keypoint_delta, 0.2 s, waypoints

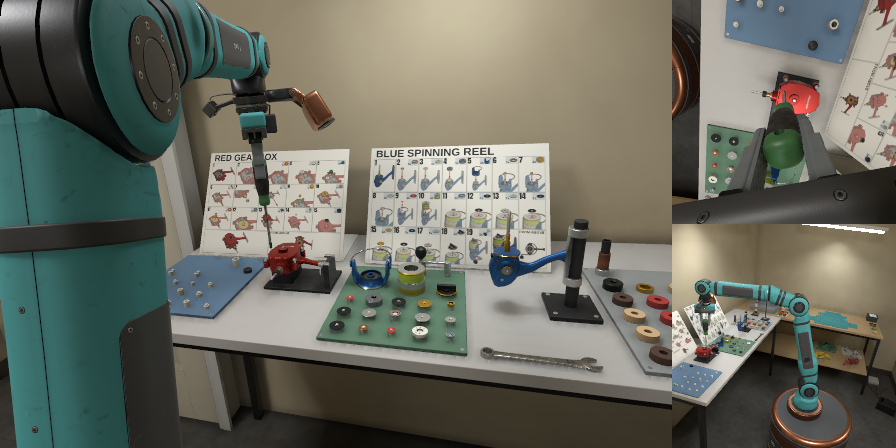R -172 166 843, 0 100 0, -16 0 99, 31. Base. Camera 430, -2 33 94, 100 7 0

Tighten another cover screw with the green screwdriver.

R525495494506500538494500466 B500500500
